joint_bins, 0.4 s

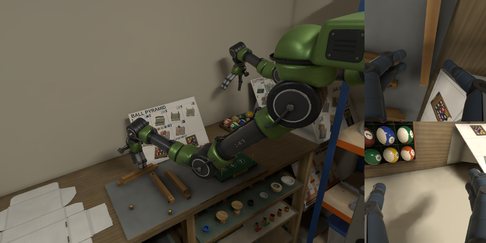R joints 0 71 38 -22 -97 -95, 832 -213 288, 16 31 -94, -10 95 30, 126, tips 0 -75 146, 12 74 147, -12 74 147. L joints 25 38 67 12 -66 162, 700 485 80, 0 0 -100, 99 14 0, 59, tips 0 39 146, 12 -38 147, -12 -38 147. Torso joints 647. Base. Camera -251 716 741, 80 -42 -43, -49 -87 -8

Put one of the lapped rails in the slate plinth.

128 128 129 128 128 128 255 128 128 128 128 128 128 128 128 128 129 129 106 131 148 122 46 128 117 128 128 138 128 128 138 128 128 128 128 128
